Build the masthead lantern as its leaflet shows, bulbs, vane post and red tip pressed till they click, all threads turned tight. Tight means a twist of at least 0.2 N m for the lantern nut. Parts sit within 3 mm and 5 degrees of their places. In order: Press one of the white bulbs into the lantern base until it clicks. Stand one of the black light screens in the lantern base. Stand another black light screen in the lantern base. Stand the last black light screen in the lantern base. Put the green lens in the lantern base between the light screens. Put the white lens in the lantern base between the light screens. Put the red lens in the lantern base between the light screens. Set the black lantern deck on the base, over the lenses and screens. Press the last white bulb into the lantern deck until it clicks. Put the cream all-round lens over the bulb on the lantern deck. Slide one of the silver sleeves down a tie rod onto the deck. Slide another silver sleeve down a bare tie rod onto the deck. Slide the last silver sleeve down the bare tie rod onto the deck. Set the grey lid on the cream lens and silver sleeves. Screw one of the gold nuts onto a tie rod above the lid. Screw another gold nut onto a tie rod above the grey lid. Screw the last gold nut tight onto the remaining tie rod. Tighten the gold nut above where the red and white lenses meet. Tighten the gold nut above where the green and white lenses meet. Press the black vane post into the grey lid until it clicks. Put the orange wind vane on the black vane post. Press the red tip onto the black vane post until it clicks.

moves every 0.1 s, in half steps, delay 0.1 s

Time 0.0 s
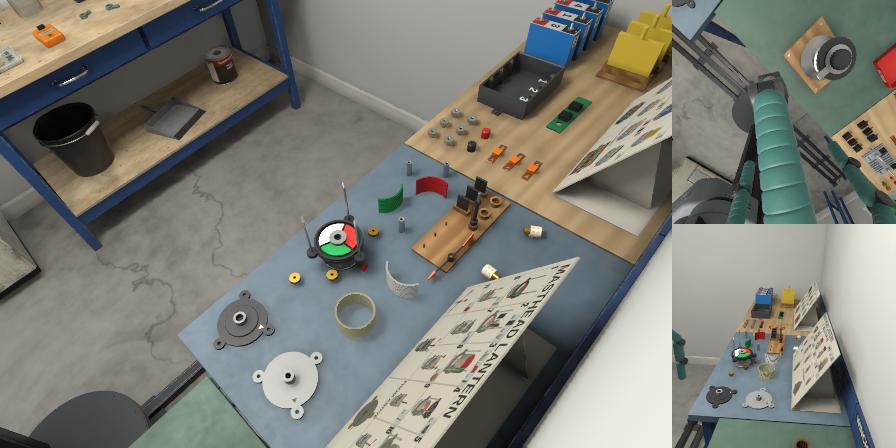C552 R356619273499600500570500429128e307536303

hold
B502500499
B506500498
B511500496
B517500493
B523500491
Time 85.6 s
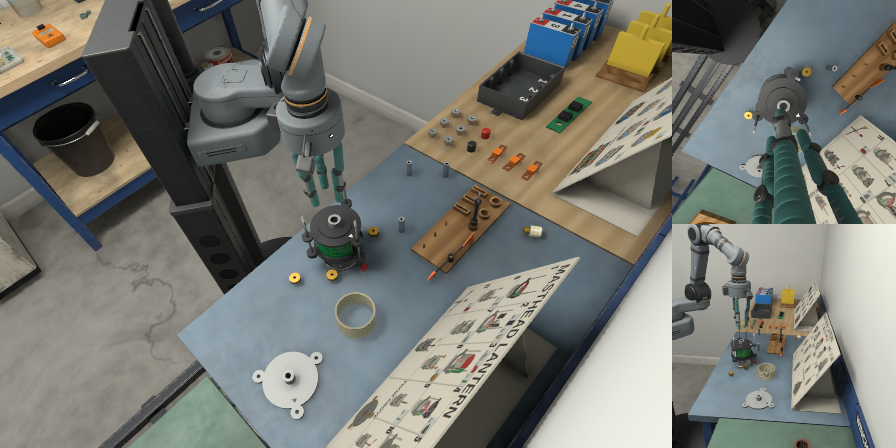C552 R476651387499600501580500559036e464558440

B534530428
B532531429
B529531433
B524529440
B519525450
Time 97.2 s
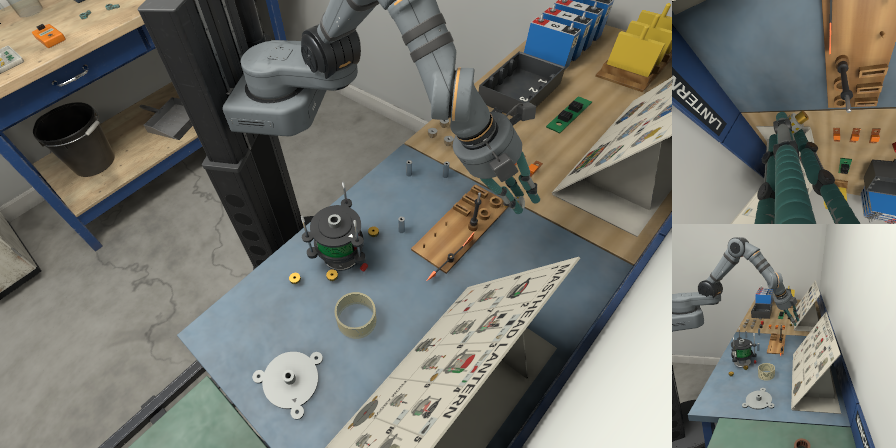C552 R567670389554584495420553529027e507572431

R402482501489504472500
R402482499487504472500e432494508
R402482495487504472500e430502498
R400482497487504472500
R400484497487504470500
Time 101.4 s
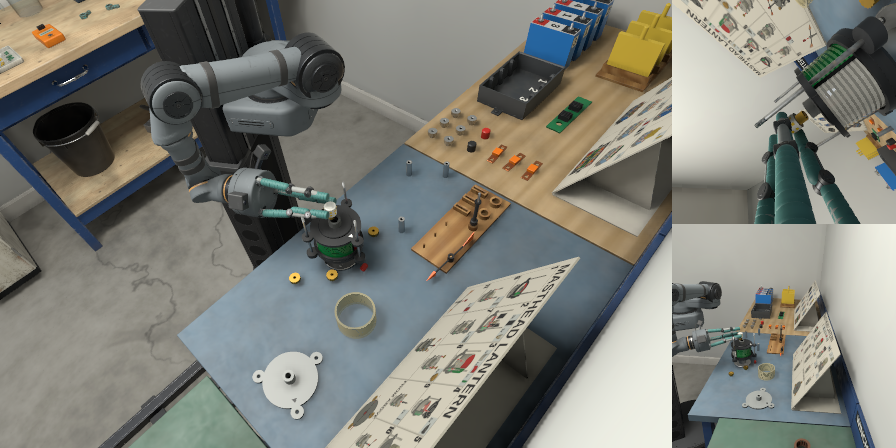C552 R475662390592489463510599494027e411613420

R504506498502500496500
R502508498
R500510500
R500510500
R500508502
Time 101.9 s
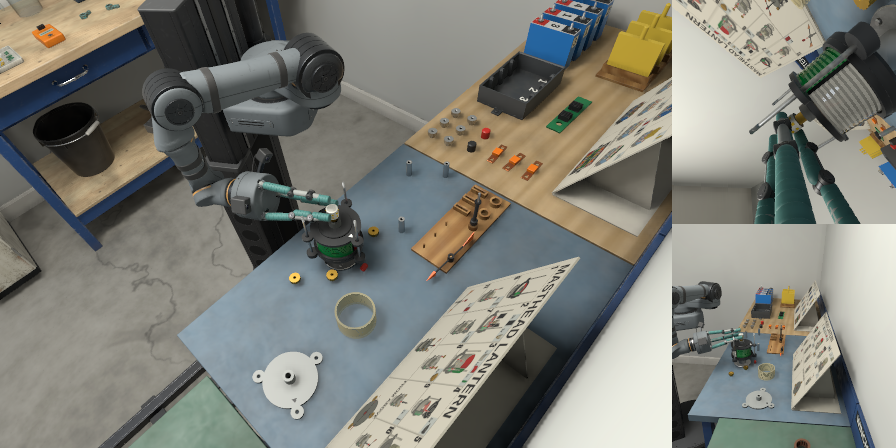C552 R476664390592486462513599495027e411616419

hold
hold
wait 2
R498502502
R498508502
R498514502
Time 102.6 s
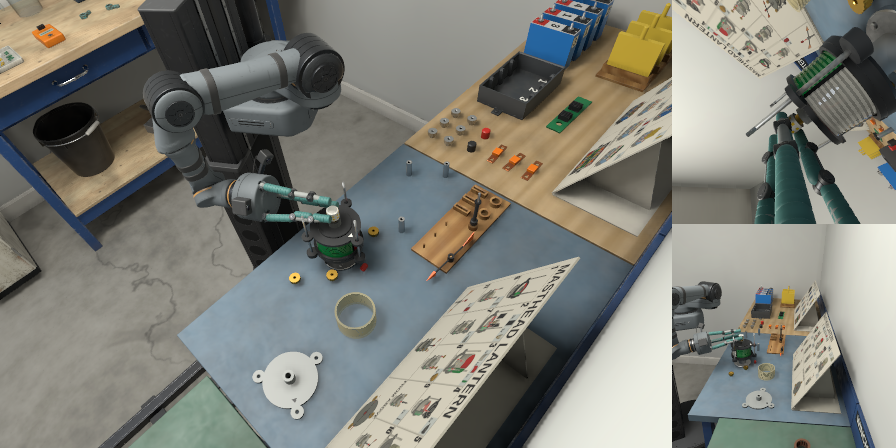C552 R476665390592487462512599495027e411616419

R500518502
R500516502
R500516502
hold
R500514502502498506500
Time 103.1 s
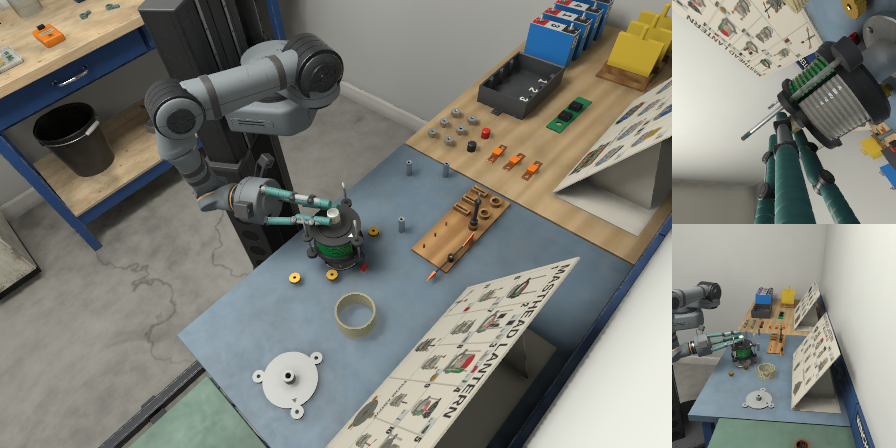C552 R476667390591484462515599495027e410620418

hold
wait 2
R498508502
R498502502
R498496502
R498494502
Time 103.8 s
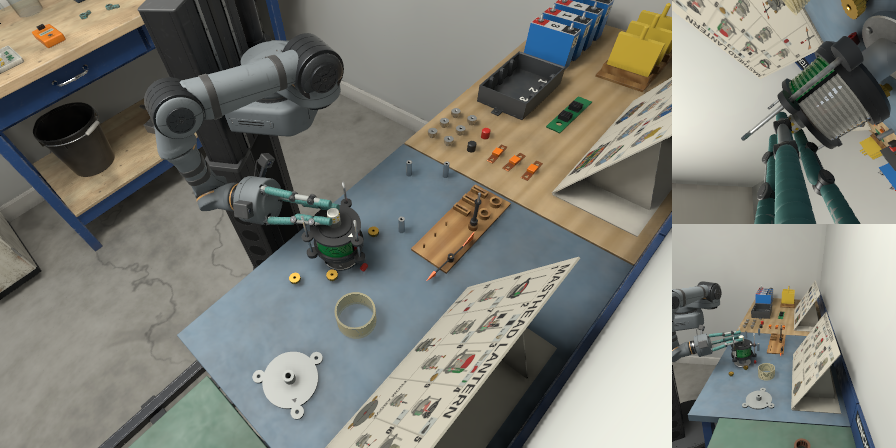C552 R476667389591486462514599495027e410619418

R498494502
R498496502
hold
hold
hold
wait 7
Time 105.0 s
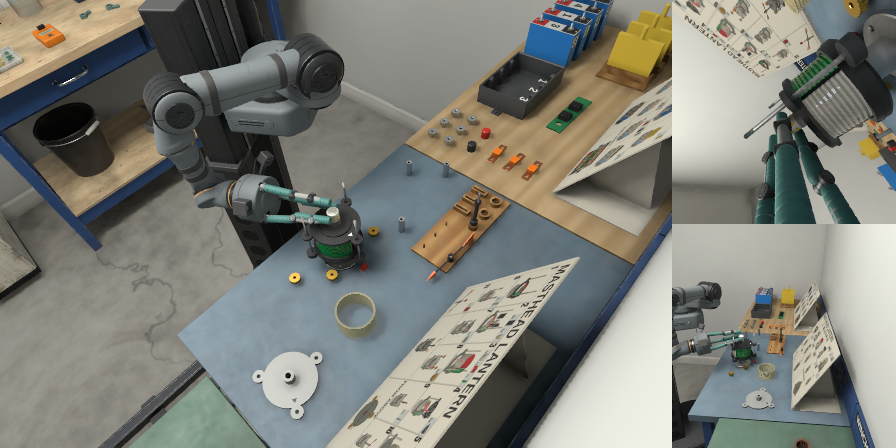C552 R476666390592487462512599495027e410617419

R498502502
R498504502502498500514
R500504502
hold
R500500500500500500500
R500498500
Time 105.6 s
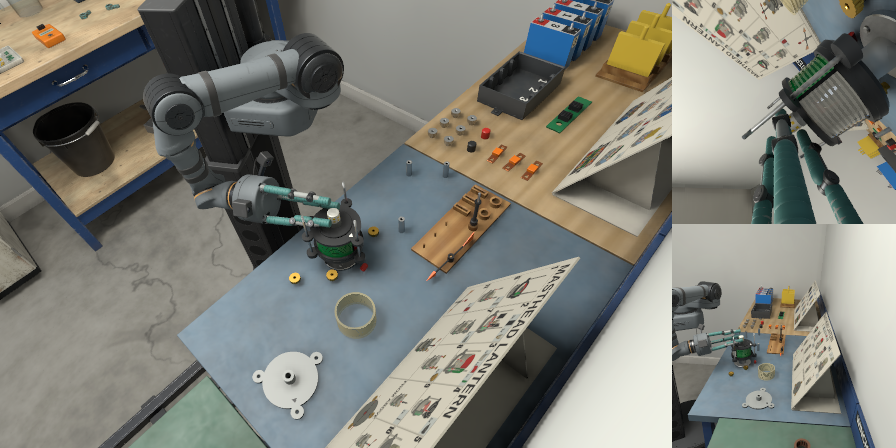C552 R476667390592487463512599496041e410618419

R500484500
R500466500500500502500
R500454498504500512500
R502448494507500524500
R506446484509500534500
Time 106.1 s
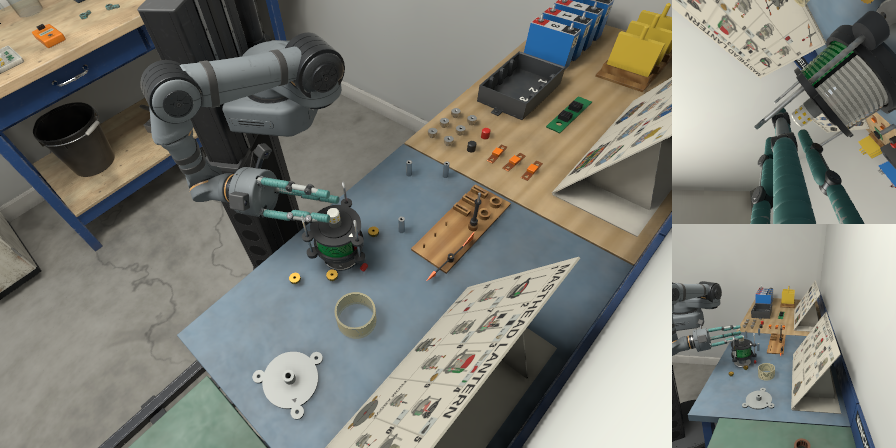C552 R476661389592491462508600498041e413609420

R509450470511498540540
R515468454513498542540
R520484443513500542540
R520502439511500542540
R520514437511498542536
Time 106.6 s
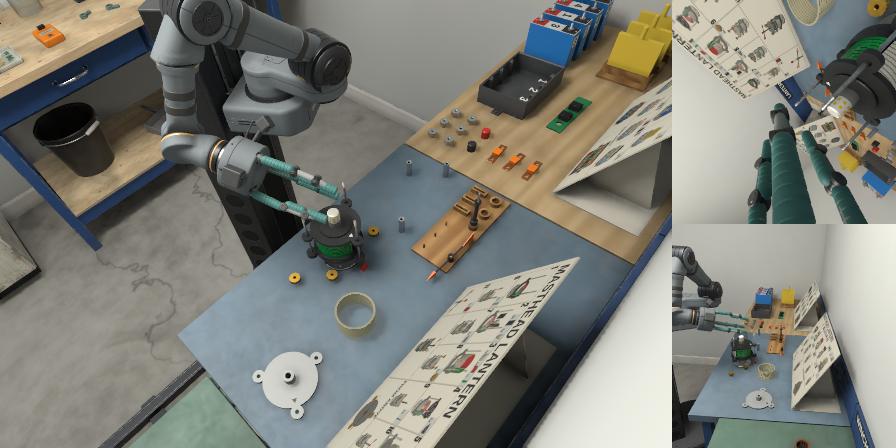C552 R479651380588531465471595509056e437578425

R520524437513500542500
R518532438513500544500
R518538442513500544500
R516540446513500544500
R513546448513498544500
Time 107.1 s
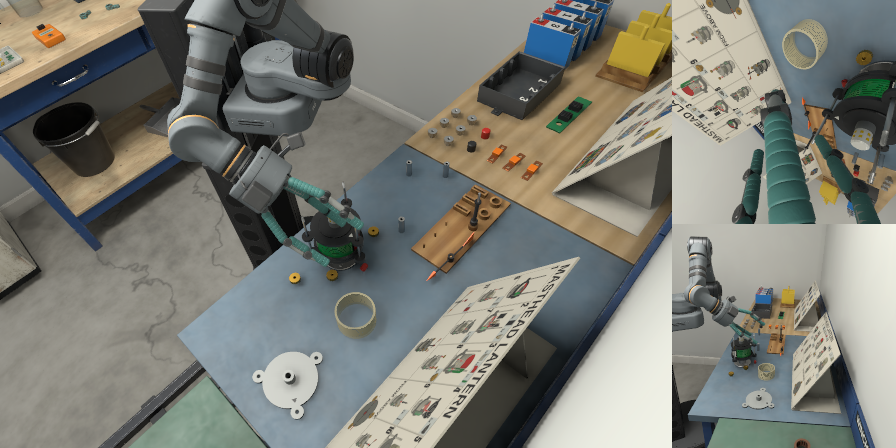C552 R484657364569567473436574519092e456571423

R513552450513498544500
R511558458513498544500
R509562464513496544500
R505566472513496544500
R503570478515498544500
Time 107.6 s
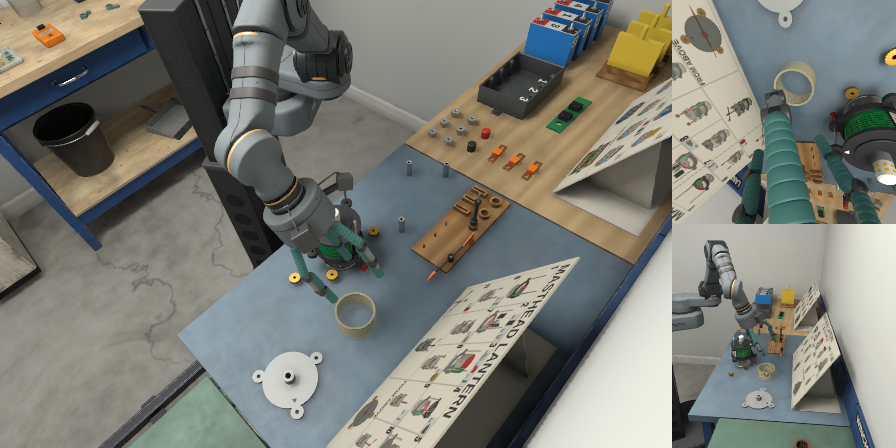C552 R487671352537592486411539525092e469575412

R500568486513498542500
R496562492511496538500
R494546496509496528500
R496528500506498516500
R496514502502500508500
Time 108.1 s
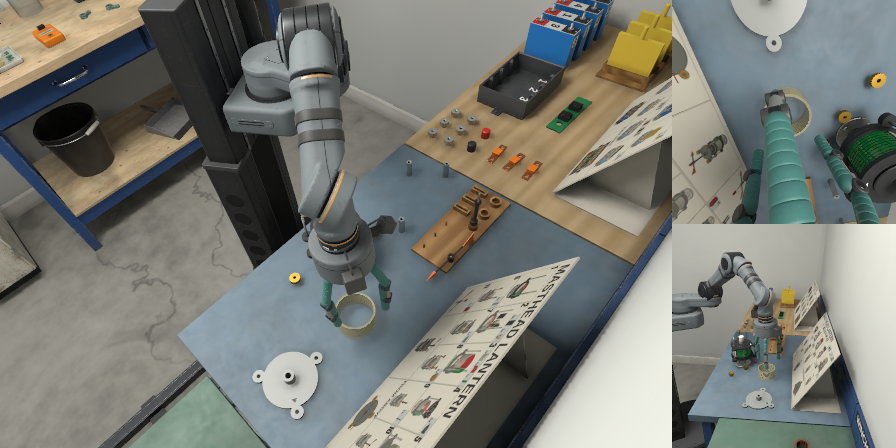C552 R487686348503600499403503525092e481585401

hold
hold
R500500500
R498502500
R496514500
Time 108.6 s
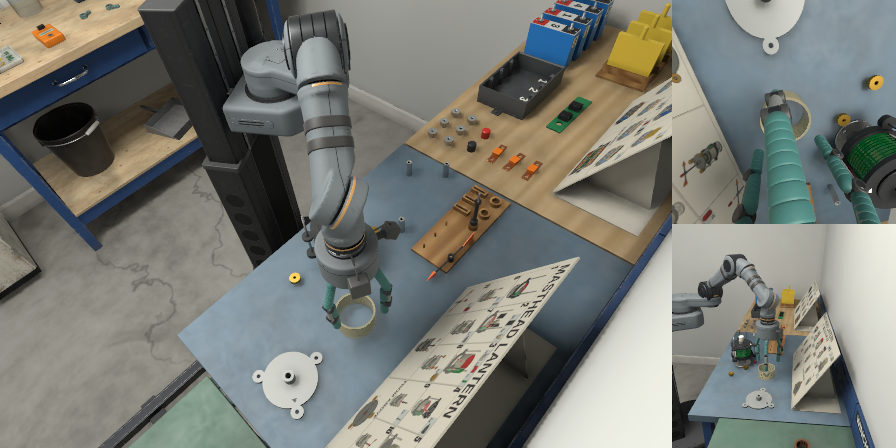C552 R486688348500600500403500525092e483587400

R492528502502500500500
R492534500
R496536500
R500530500
R500522502
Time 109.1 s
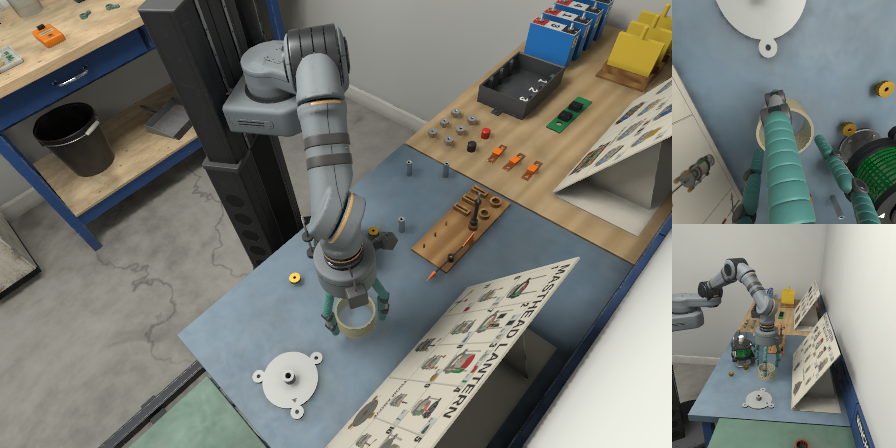C552 R485696348500600501403499525092e482590398

R498512500
hold
hold
R502500500500500500484
hold
hold
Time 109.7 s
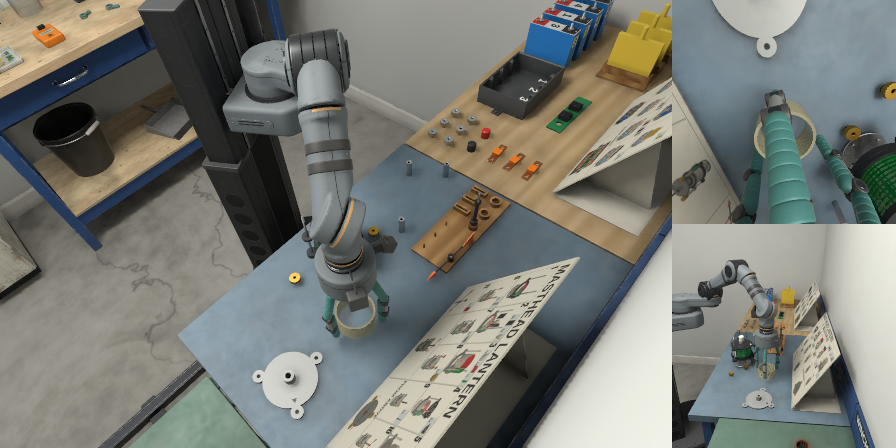C552 R485698348500600501403499525092e482592397

hold
hold
hold
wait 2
R500476500
R500448500
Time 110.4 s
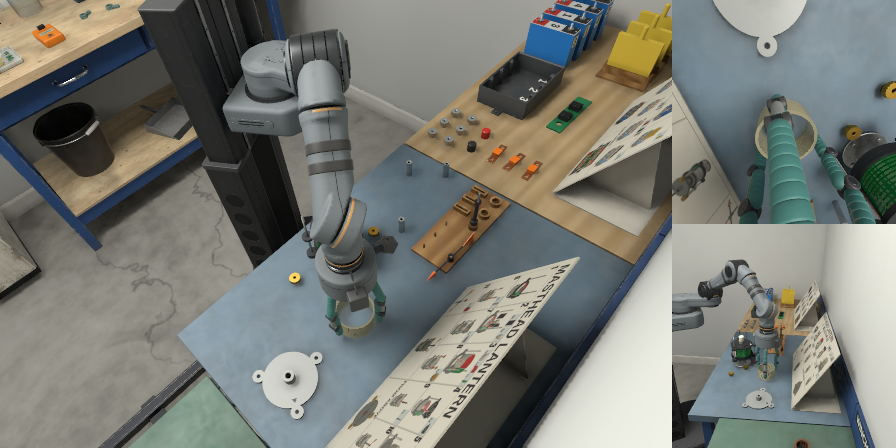C552 R485698348500600501403499525078e482592397

R500422500
R500406502
R500398506
R498396514
R493402530
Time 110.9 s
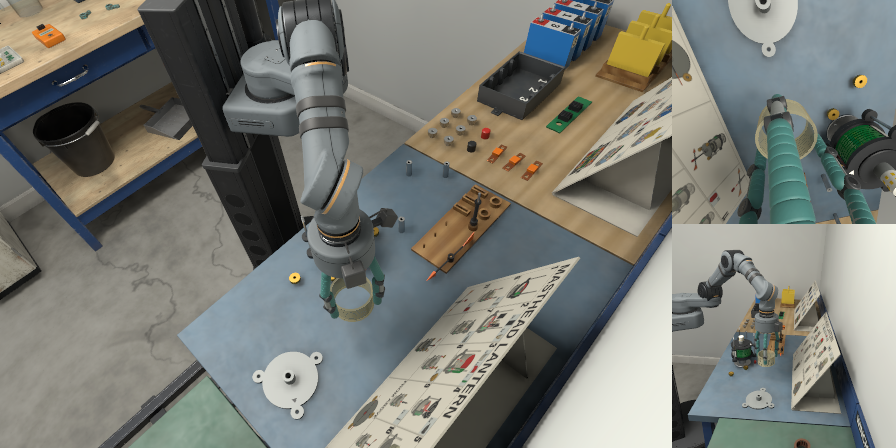C552 R485677349500600500403500525078e481581403

R491410546
R488420564502502498500
R488430578
R486446588
R483462594
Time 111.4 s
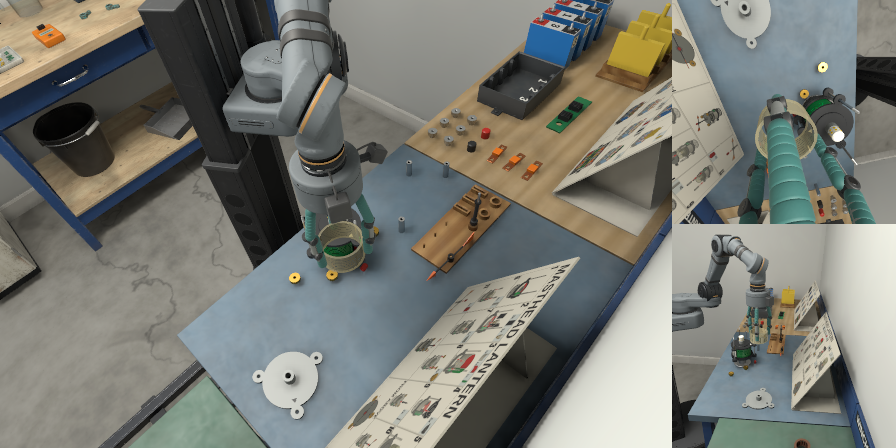C552 R482653362501600500403501526078e479567420

R483488596
R483518594
R488554570
R493576542502502500500
R497566518
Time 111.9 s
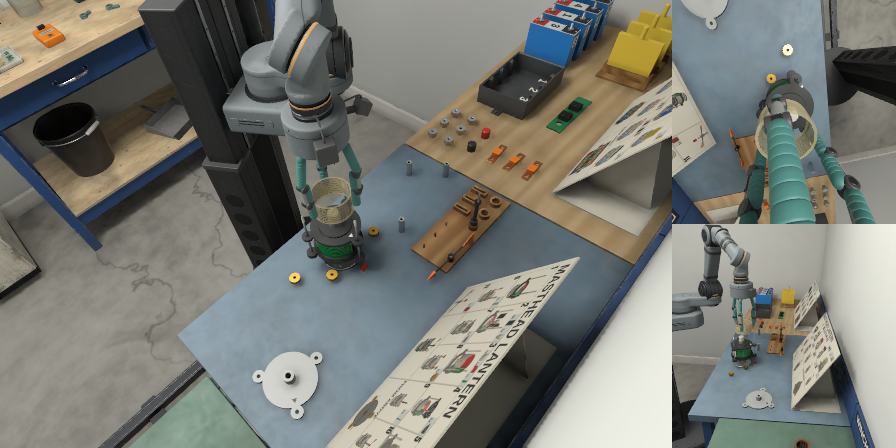C552 R479654386501600500403501525078e479559441

R498542504
R500520502
R500506502
hold
hold
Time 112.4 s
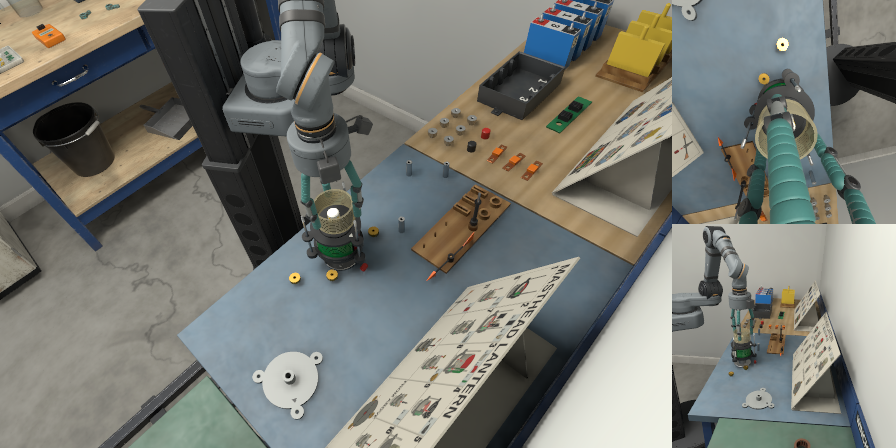C552 R479665388501600500404501526078e480561438

R498508500500500502500
R496518502
R496522504500500502500
R498520502500500502500
R498516502
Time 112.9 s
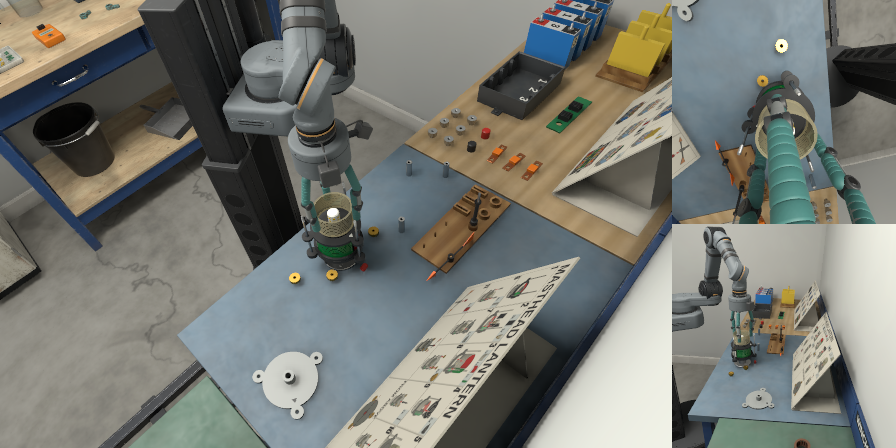C552 R478668389500600501404500526078e480561437

R500512502
R500506500
R500502500
hold
hold
R500500500500500500511
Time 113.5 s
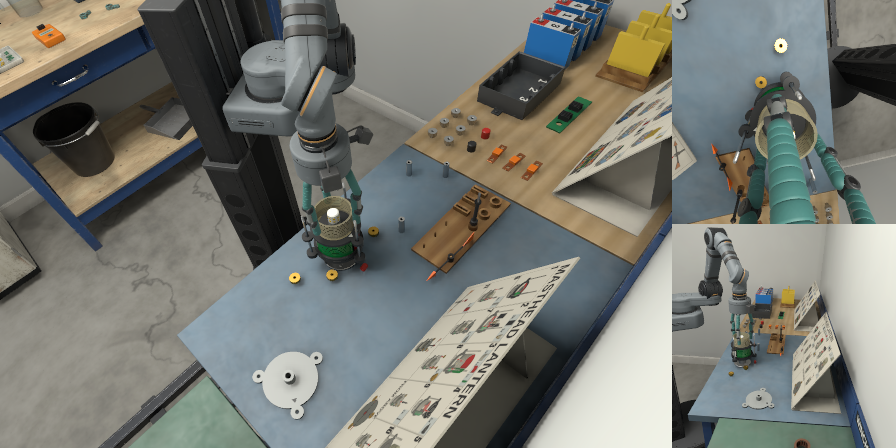C552 R478670389499600501403499526078e480562436

hold
hold
hold
hold
hold
R500492500
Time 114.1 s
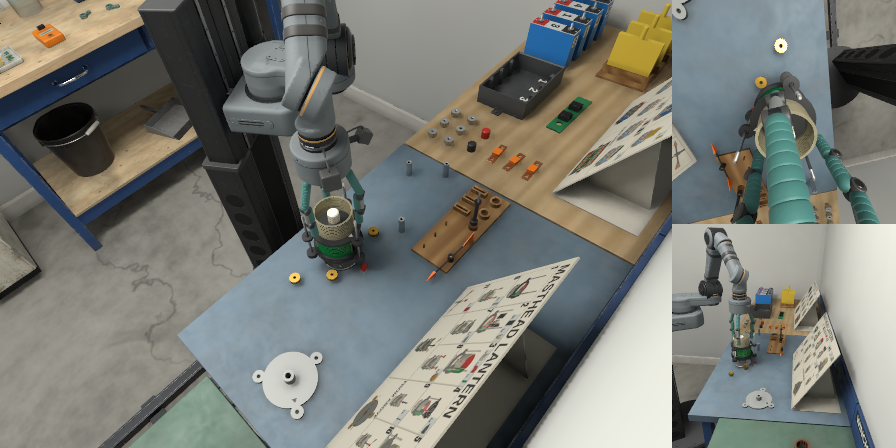C552 R478670389499600501403499526090e480562436

R500474500
R504456502500502500500
R508440502500504500500
R530444511500508500460
R561460526500512500460
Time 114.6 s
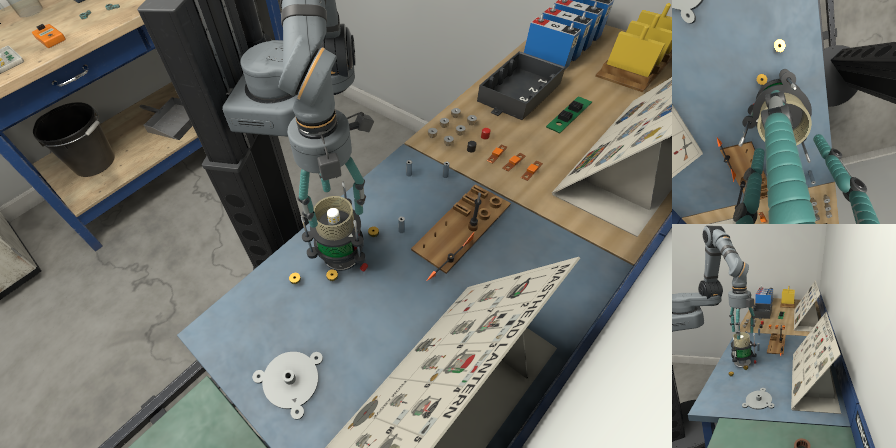C552 R479661389499600500404499528090e480560441

R585484536502516500460
R593508539500516500460
R591532539500516500460
R583550536500516498460
R569568530500514498465
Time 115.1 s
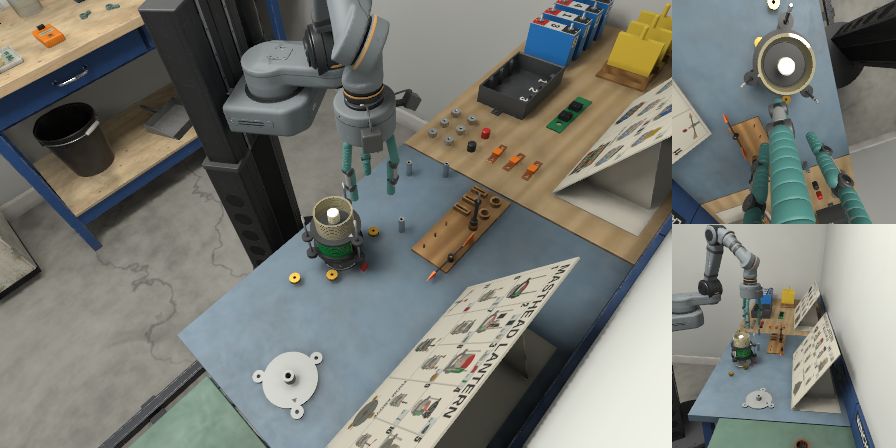C552 R500659397499600500409499541062e489560449

R551582521500514498500
R534592513500516498500
R516592504498516498500
R506576502498512498500
R500552500498508498500
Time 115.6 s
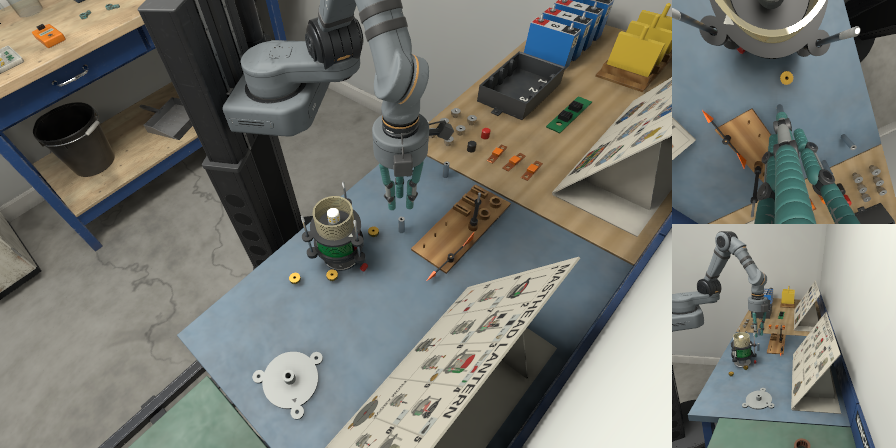C552 R512681402499600501415499553027e498567441

R498526500
R498510500
hold
hold
hold
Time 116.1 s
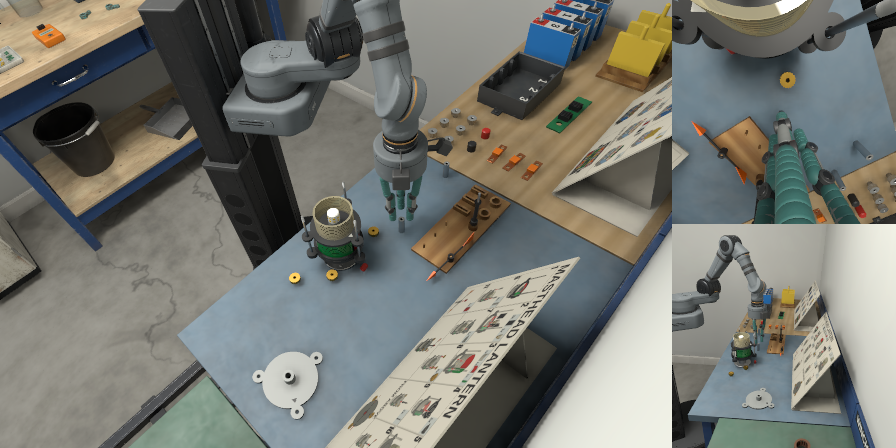C552 R513689403500600500417500556027e500570438

R500516498502500502500
R500532496
R500536496
R500530498
R500518500
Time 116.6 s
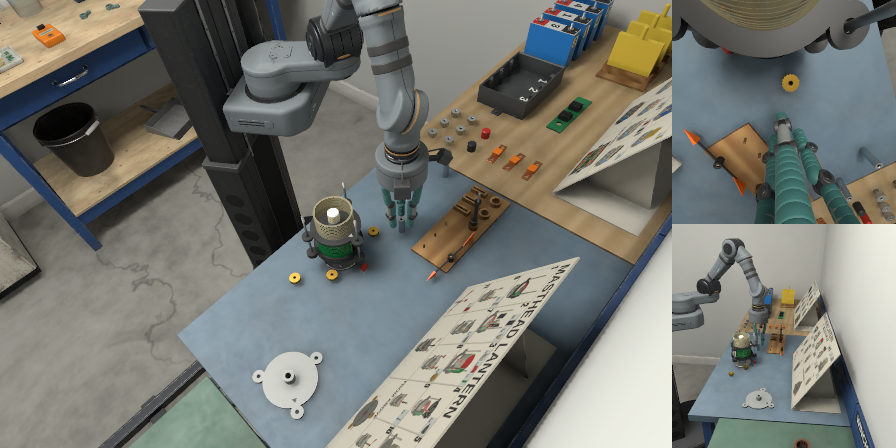C552 R513695402499600501417499556027e501573434

hold
hold
R500500500500500500473
hold
hold
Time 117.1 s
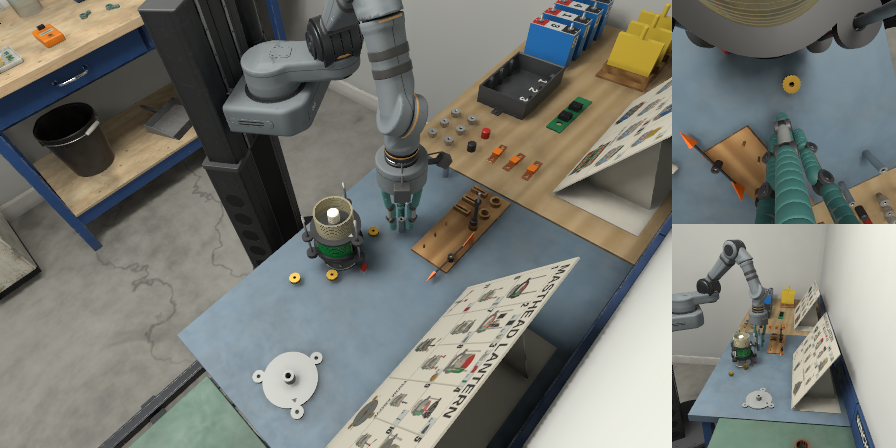C552 R513696402499600501417499556023e502574433

hold
hold
hold
hold
hold
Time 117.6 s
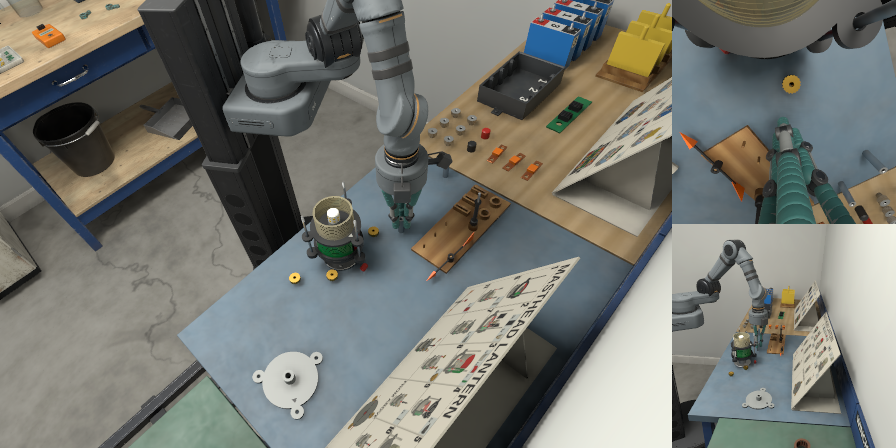C552 R513696402499600501417499556012e502574433

hold
hold
R498476498
R496450496
R488428490
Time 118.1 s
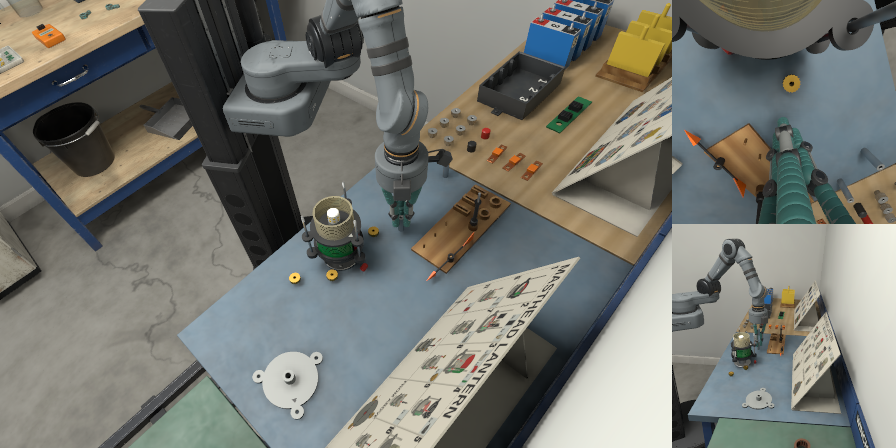C552 R512693402499600500417499556012e501573434

R479414477
R469410465
R461418457
R455420451
R451422451500502500500
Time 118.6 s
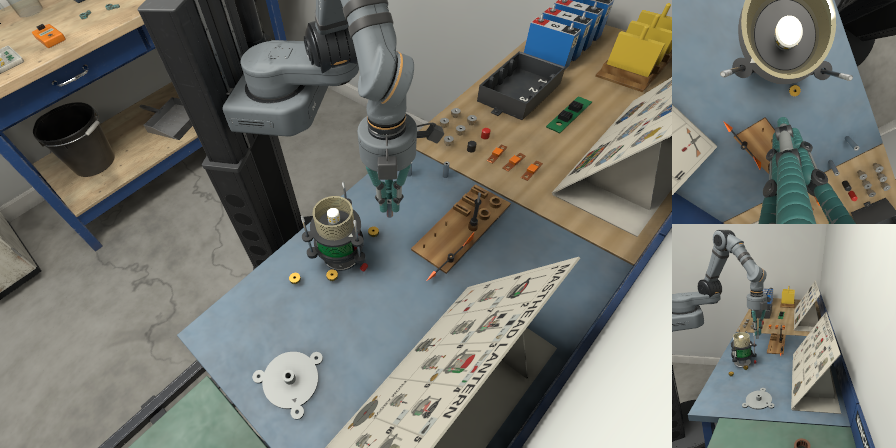C552 R505671394499600500417499556012e493564440

R451424451
R453426449
R453430449
R455440451
R469476467
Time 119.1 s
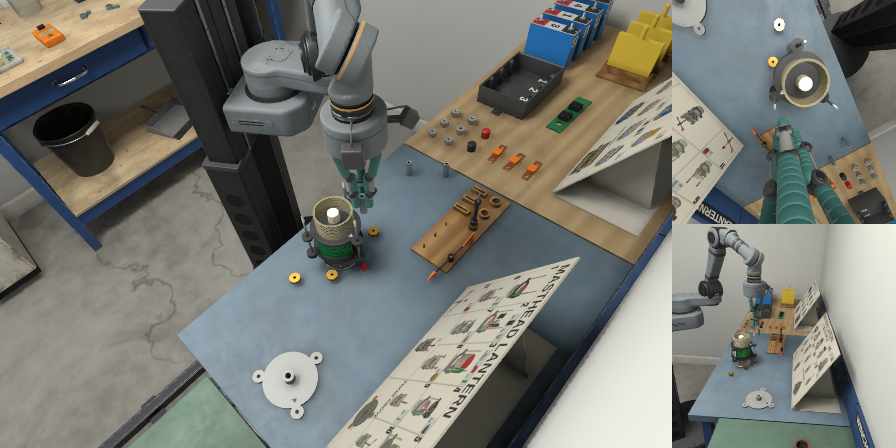C552 R492650381499600500418500557012e485561437

R484510484
R496516496
hold
R500502500
hold
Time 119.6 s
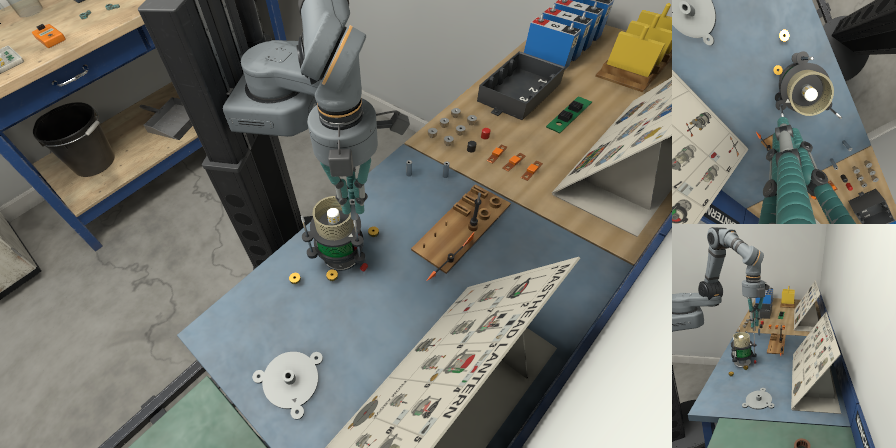C552 R489650378499600500418499557012e483562434

hold
R498508498502502500500
R496516498
R496518498
R500514500
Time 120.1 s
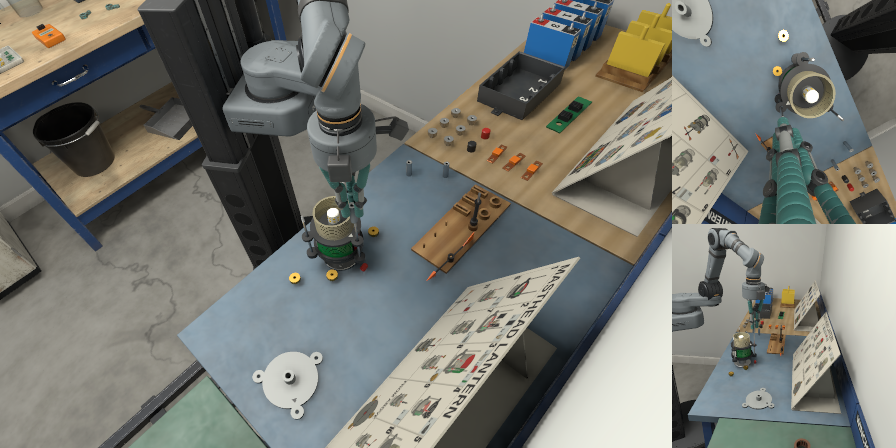C552 R488653377499600501419499558012e483562432

R500510500
hold
hold
hold
R498514500
R498528500
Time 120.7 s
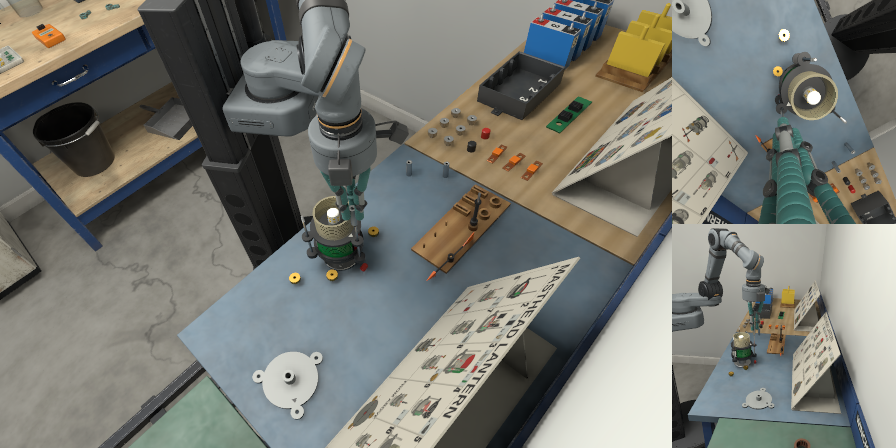C552 R488654377499600501418499558012e483563432

R498540500
R498544500
R498544500
R498542500
R498532500e506512494
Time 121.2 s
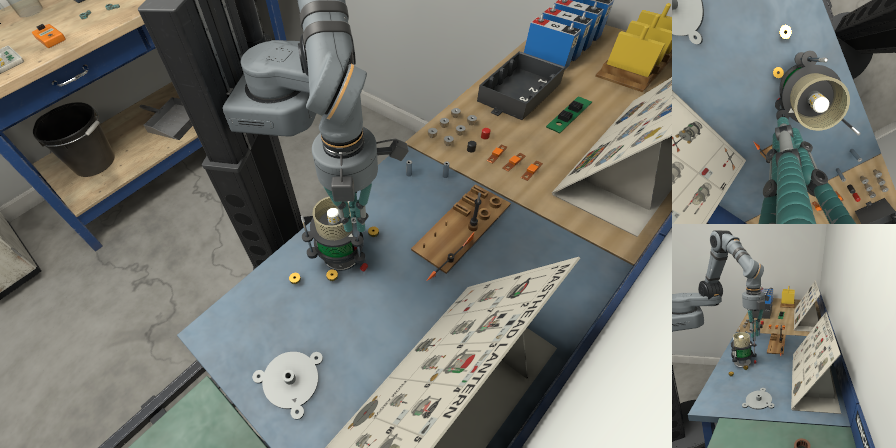C552 R489664377500600501418499558012e484565429

R498518500e506510500
R498508500
hold
hold
hold
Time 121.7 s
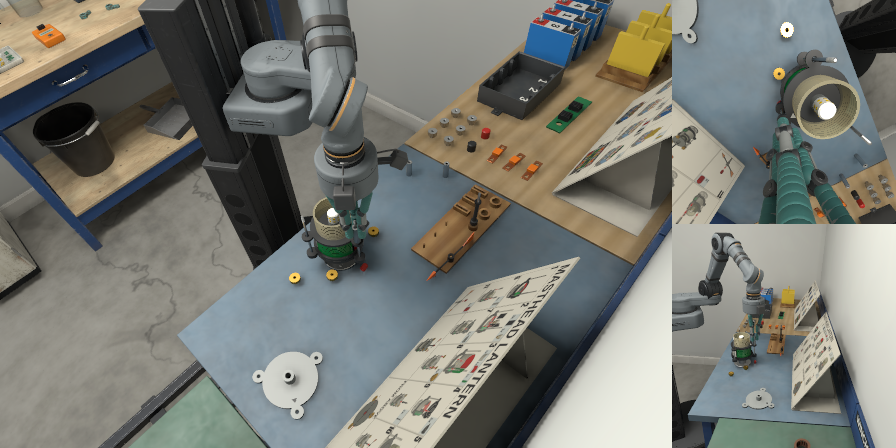C552 R489669377500600501418499558012e485567428

R498504500500500500511
hold
hold
hold
hold
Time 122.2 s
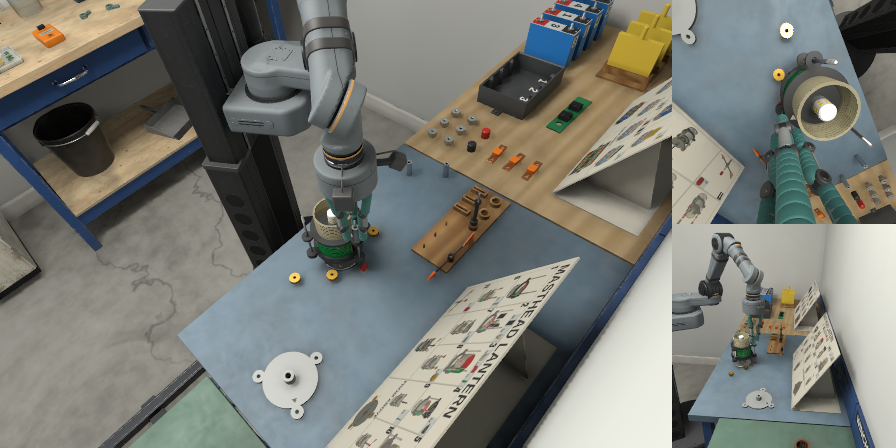C552 R488669377500600501419499558023e485567428

hold
R500490500
R500474500
R500460500
R500452500
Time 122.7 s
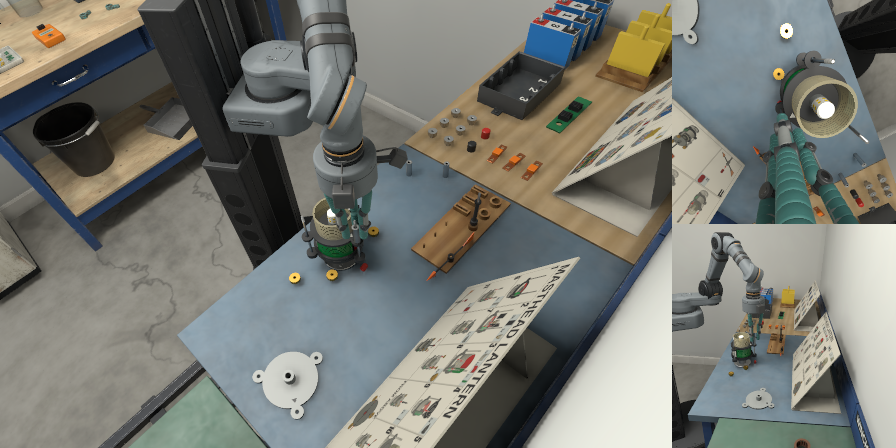C552 R488667377500600501418499558023e485566429

R504450510500502500500
R511448526
R523468549500504500504
R534504573
R540532585502506500500
